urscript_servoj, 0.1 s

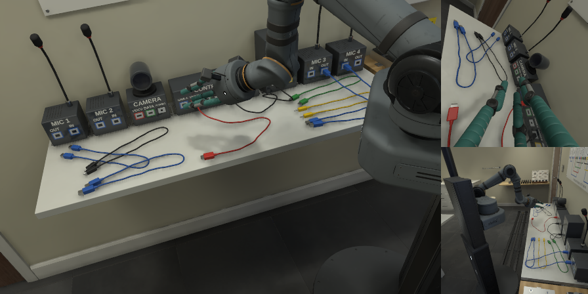R joints -85 116 56 116 -9 -65 112, 615 -37 913, 89 -9 -45, 45 -4 89, 31. Torso joints 762. Base. Camera 156 652 1389, 38 -68 -63, -91 -41 -11
servoj([-1.4894, 2.0286, 0.9755, 2.0243, -0.1638, -1.1429, 1.9506])
rq_move(192)
set_torso([0.762])
set_base([0.000, 0.000, 0.0000])

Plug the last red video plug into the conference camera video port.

servoj([-1.4316, 2.1308, 1.0276, 2.0500, -0.4266, -1.2410, 1.9598])
